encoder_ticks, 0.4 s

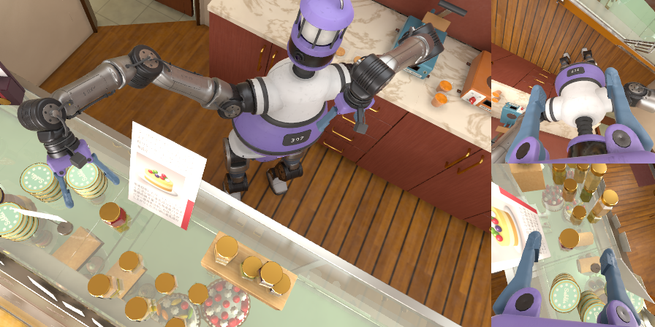R joints 15 130 -17 51 -25 92 -52, 338 -689 1426, 61 18 -77, 28 -96 0, 100. L joints 159 1 -107 66 -21 108 -115, 308 -22 1449, 0 0 -100, 0 -100 0, 100. Torso joints 300. Camera 663 -476 2248, -34 19 -92, 27 96 10
2219,3531,1853,2627,1759,3092,1458,100,3856,2059,830,2794,1804,3272,740,100,300

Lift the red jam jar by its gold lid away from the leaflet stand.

2273,3507,1809,2748,1730,2998,1482,75,3856,2060,830,2795,1804,3272,740,100,300
